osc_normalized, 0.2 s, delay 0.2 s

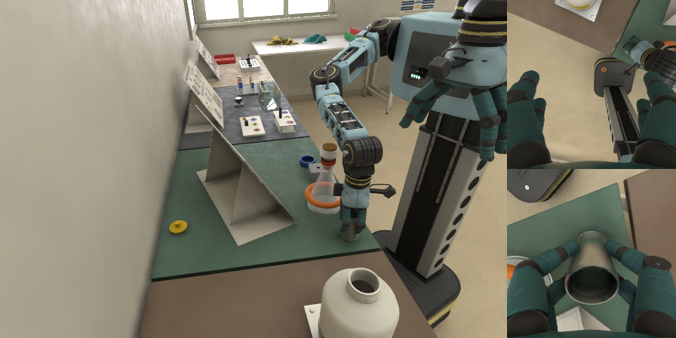R 450 79 49, 0 0 -100, 64 76 0, 26, tips 19 -21 130, 19 21 131, -19 21 131, -19 -20 130. L 463 252 391, 0 0 -100, 0 -100 0, 112, tips 19 66 131, 19 -66 131, -19 -66 131, -19 66 131. Base. Camera 931 478 613, -38 -75 -54, -88 48 -6

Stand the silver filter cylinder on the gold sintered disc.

[-0.005, 0.000, 0.141, 0.000, 0.000, 0.000, 0.83, -0.004, -0.008, 0.007, 0.000, 0.000, 0.000, 0.000, 0.000, 0.000, 0.000, 0.000, 0.000, 0.000, 0.000, 0.000, 0.000, 0.000, 0.000, -1.00, 0.000, 0.000, 0.000, 0.000, 0.000, 0.000, 0.000, 0.000, 0.000, 0.000, 0.000, 0.000, 0.000, 0.000, 0.000]
